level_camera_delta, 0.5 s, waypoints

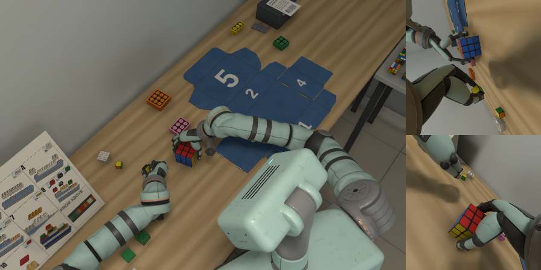R -59 1153 668, -7 98 -16, -92 1 40, 66, tips 13 0 104, 20 79 105, 5 79 105. L -178 1123 595, -63 60 49, -61 0 -79, 7, tips 14 -26 104, 14 -52 106, 5 -38 53. Base. Camera 1185, -1 84 54, 100 1 0

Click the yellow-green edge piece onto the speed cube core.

R498500498557500476499t500500500i500499500m500499500 L500500500500500500493t501489497i501511497m500500500 B500500500
